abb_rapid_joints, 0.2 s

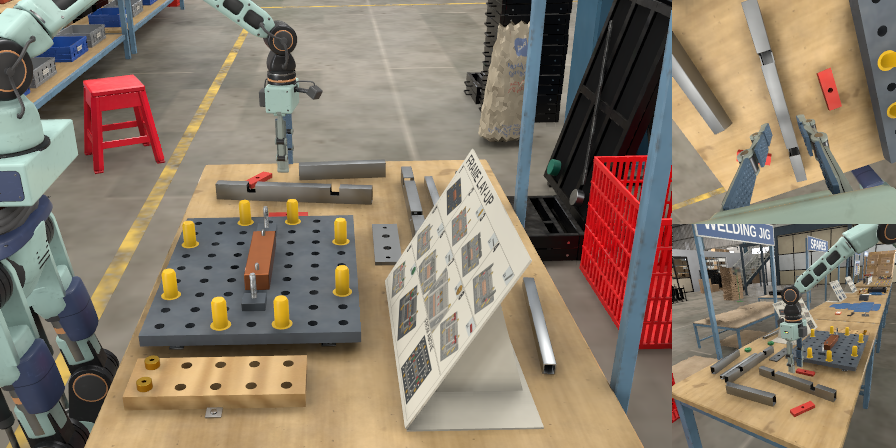R joints -52 57 -29 79 31 52 23, 519 330 924, 0 0 -100, -15 -99 0, 46. Torso joints 451. Base. Camera 634 -1331 1523, 0 91 -42, 100 -1 -2
MoveAbsJ [-51.7,57.0,-28.8,79.0,30.9,52.1,23.1], vmax, fine, tool0;
g_MoveTo 46.2;
Set_torso [450.7];
Set_base [0.0,0.0,0.0];

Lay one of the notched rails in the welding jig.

MoveAbsJ [-50.8,59.2,-27.4,79.1,31.9,49.1,22.4], vmax, fine, tool0;
Set_base [-0.1,0.2,0.0];
